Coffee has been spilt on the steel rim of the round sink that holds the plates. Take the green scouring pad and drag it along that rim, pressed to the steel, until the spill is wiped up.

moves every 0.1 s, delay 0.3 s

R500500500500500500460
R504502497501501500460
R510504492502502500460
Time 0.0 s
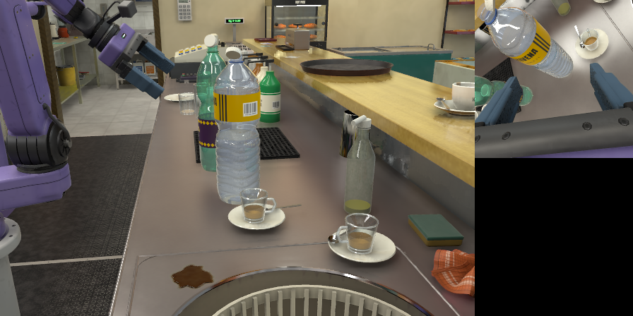C519 R463536484574565516489535407094e417480410

R519508485504505500500
R529512479506507500460
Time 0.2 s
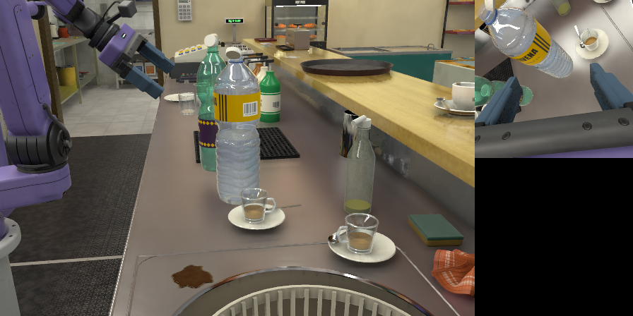C519 R463537484574565516489535407094e417480410

R536515475508508500460
R541516474509510500460
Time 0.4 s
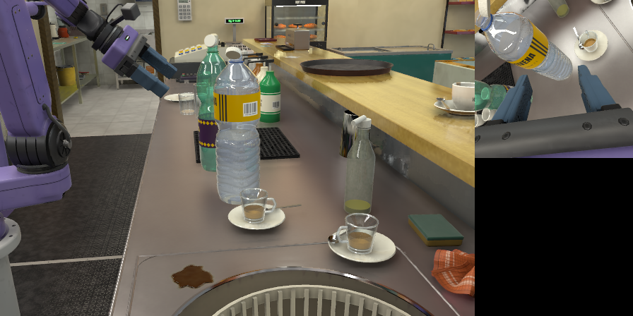C519 R467538481575564515486538408054e417480408

R544518475509511500461
R545519476509511499500
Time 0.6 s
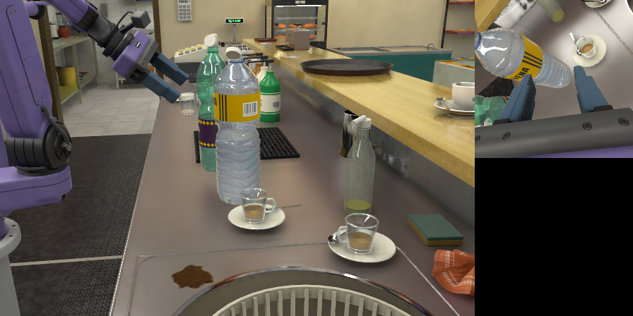C519 R475542475576564514480543412040e416480407

R545519478510511499500
R546519480510511500500
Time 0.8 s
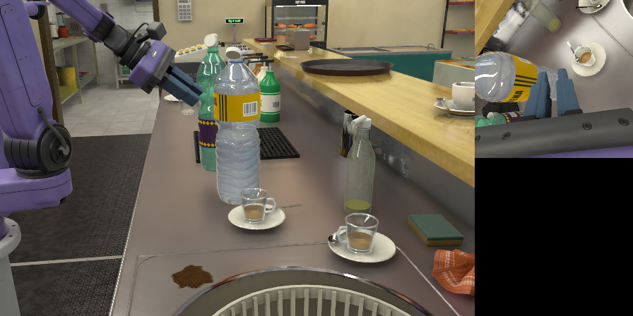C519 R482545471576563513475547416000e416480407

R547519482510511500500
R548520484510512499500
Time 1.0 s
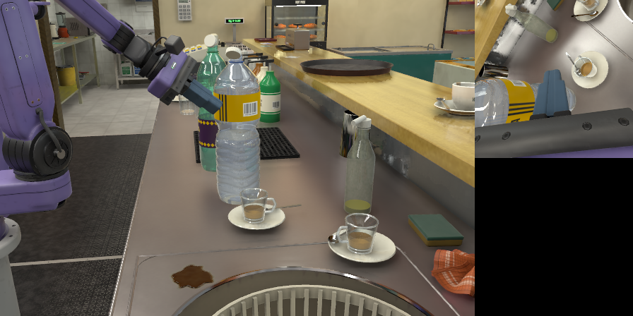C519 R495550465578562510467555423000e418479412

R548520486510512499500
R549520488511512499500
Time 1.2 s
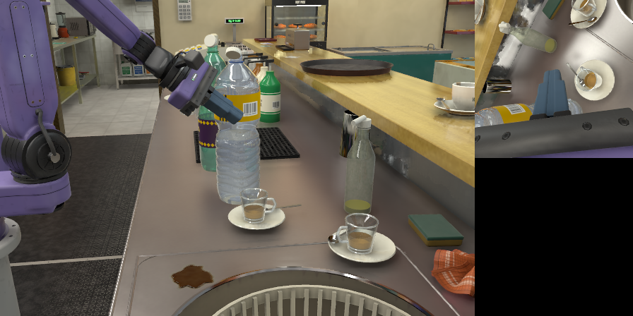C519 R505554461578561508460560431000e424479416

R549520490511512499500
R550521491511512499500
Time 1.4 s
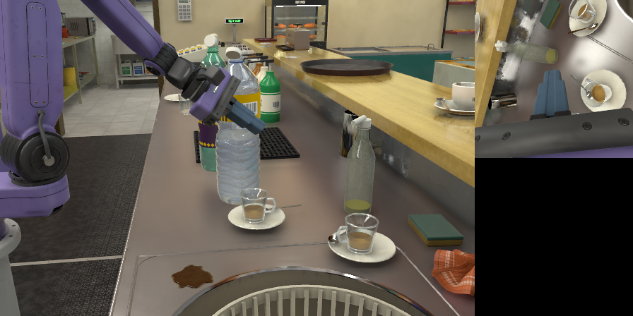C519 R516559458579561505454565439000e432480421

R550521492511512499500
R549520493511512499500
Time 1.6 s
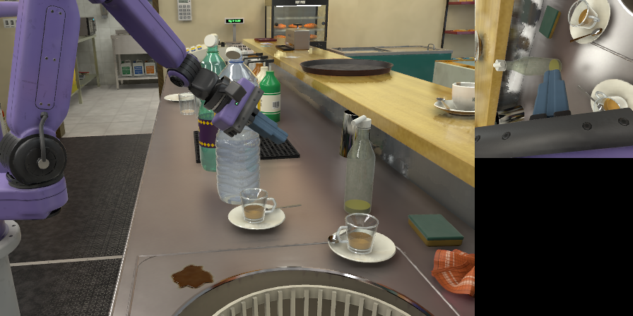C519 R527563455580560503449570449000e442483424

R550520494511512499500
R550521494511512499500
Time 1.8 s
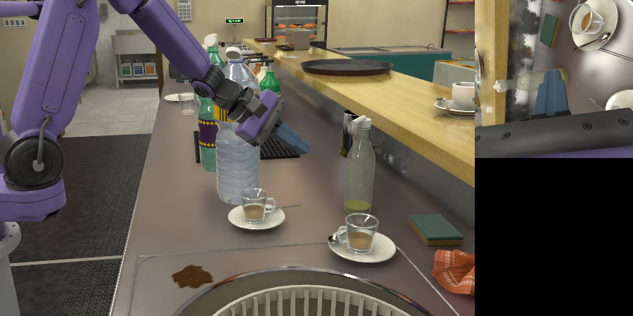C519 R535567454580560501446573457000e446485425

R550521494511512499500
R550520494511512499500
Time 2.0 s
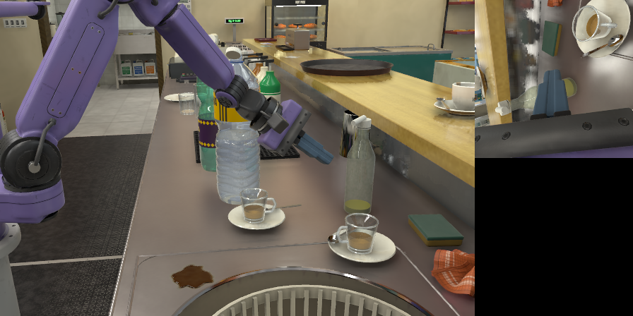C519 R548573452580560498442577472000e460493428

R546519494510512499500
R541517495509510499500
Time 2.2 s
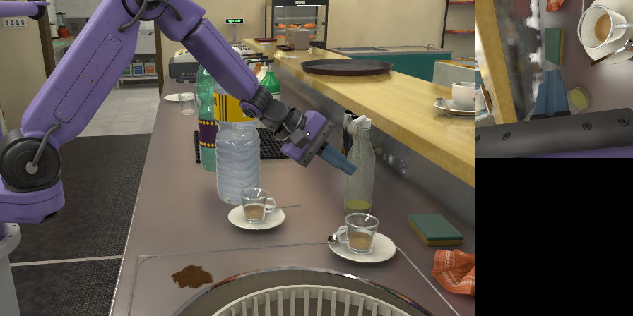C519 R559578450580560496440578483000e468499430

R533513496507508500500
R523508497505505500500
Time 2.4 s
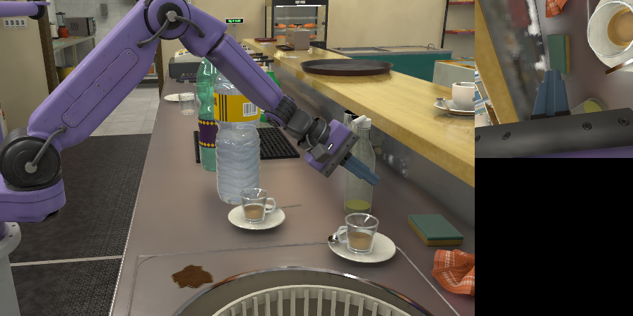C519 R569582448580560493439579495000e475506431

R512504500503503499500
R505501500
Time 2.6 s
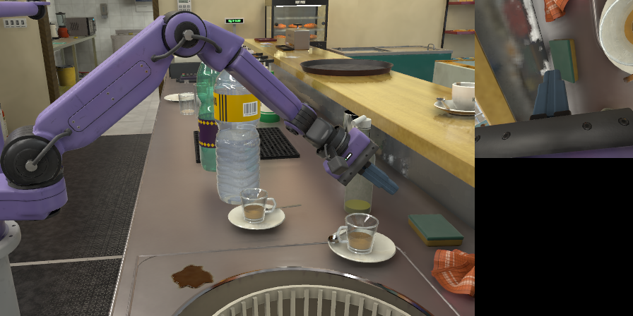C519 R577586447579561491439579504000e480512432

hold
R500500501
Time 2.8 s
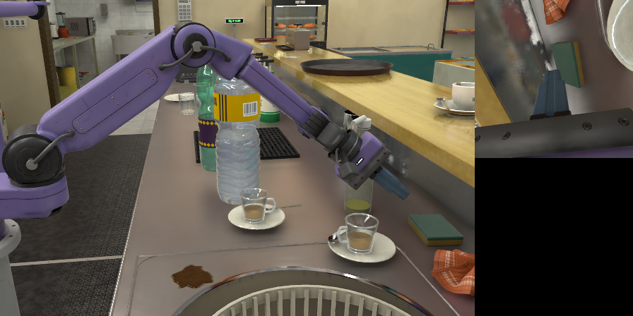C519 R579587447579561491439579506000e481514433

hold
R503503501
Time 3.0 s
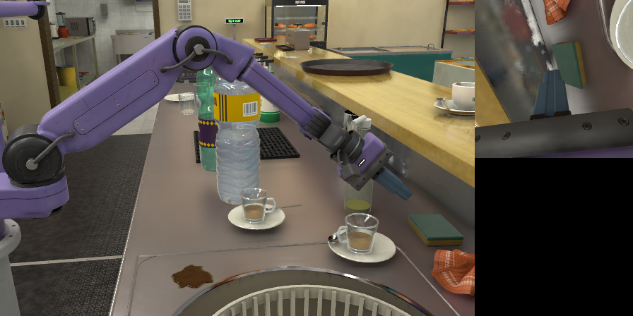C519 R580587447579561491440580507000e482515433

R509508502
R517513504
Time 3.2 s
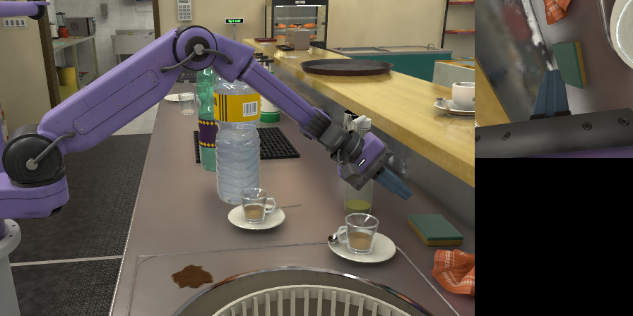C519 R580587447579560491440580507000e482515433

R523518505
R526521505
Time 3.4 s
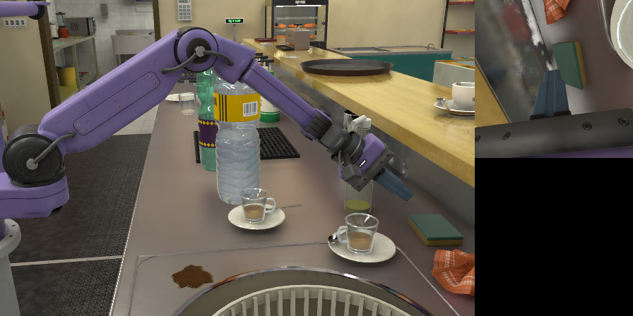C519 R582588447579561491440580507000e483517433

R527521505
R525520505500499499500
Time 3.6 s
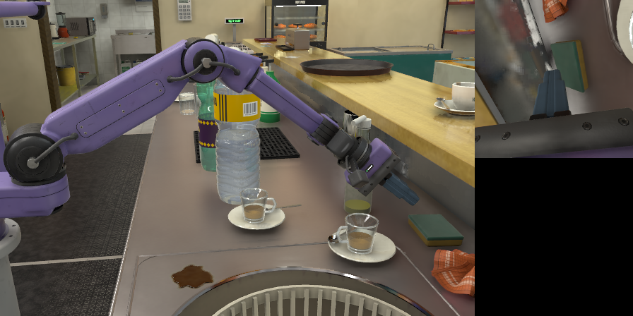C519 R587592448579561491440580507000e486524435

R521520504
R513517503
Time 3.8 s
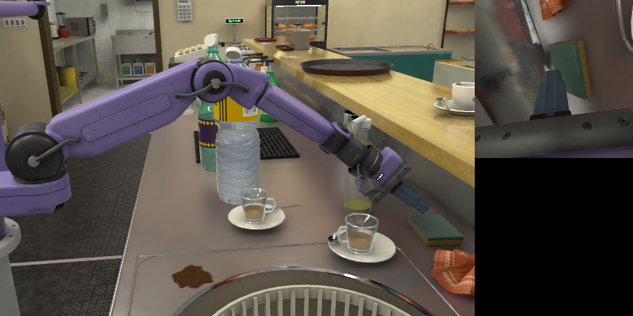C519 R593597449579561491440579507000e489533437

R505513502
R500508499500497502500
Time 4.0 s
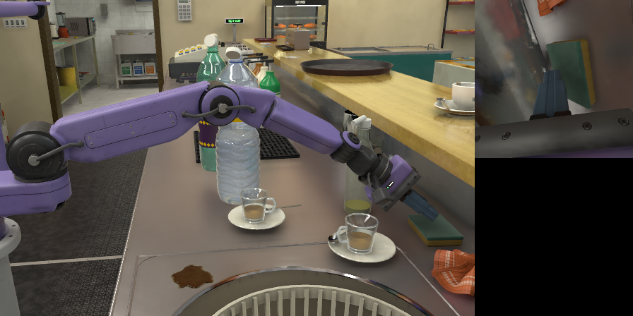C519 R597601450579560491440580507000e491544437

R495504498500492506500
R491502497500488509500
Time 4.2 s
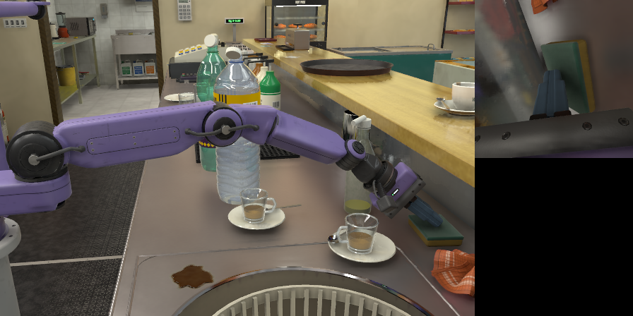C519 R598604451579560491440580507000e492549437

R490502497499485510500
R490502496499484510500
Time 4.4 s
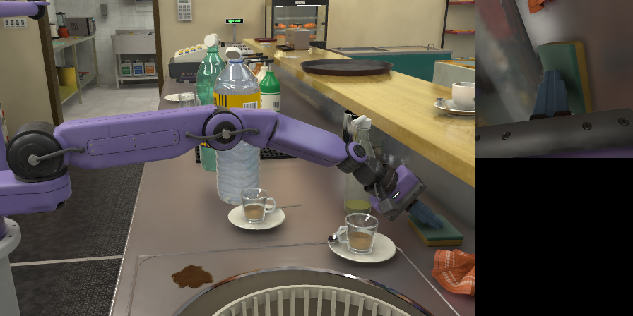C519 R598605450577563496437577504000e492548435

R489501496499484509500
R489501495499483508500
